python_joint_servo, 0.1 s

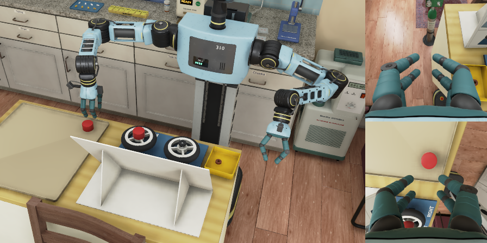R joints 75 82 -72 106 -91 94 14, 423 -407 118, 0 1 -100, -98 -17 0, 46, tips 19 -31 131, 19 31 131, -19 31 131, -19 -31 131. L joints -17 74 18 136 54 -70 131, 469 331 142, 65 -1 -76, -1 -100 0, 24, tips 19 20 130, 19 -21 131, -19 -20 131, -19 20 131. Torso joints 691. Base. Camera 1494 293 1112, -73 -21 -64, -31 95 4
right.servo_j([1.301, 1.438, -1.248, 1.858, -1.582, 1.633, 0.240])
right.gripper.move(0.046)
right.move_thumb(0.019, -0.031, 0.131)
right.move_index(0.019, 0.031, 0.131)
right.move_middle(-0.019, 0.031, 0.131)
right.move_ring(-0.019, -0.031, 0.131)
left.servo_j([-0.302, 1.287, 0.322, 2.365, 0.937, -1.217, 2.291])
left.gripper.move(0.024)
left.move_thumb(0.019, 0.020, 0.130)
left.move_index(0.019, -0.021, 0.131)
left.move_middle(-0.019, -0.020, 0.131)
left.move_ring(-0.019, 0.020, 0.131)
torso.move(0.691)
base.move(0.000, 0.000, 0.000)

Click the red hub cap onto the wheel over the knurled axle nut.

right.servo_j([1.226, 1.482, -1.291, 1.790, -1.616, 1.516, 0.132])
right.gripper.move(0.047)
right.move_middle(-0.019, 0.032, 0.131)
right.move_ring(-0.019, -0.032, 0.131)
left.servo_j([-0.301, 1.289, 0.320, 2.364, 0.937, -1.217, 2.292])
left.move_ring(-0.019, 0.021, 0.131)
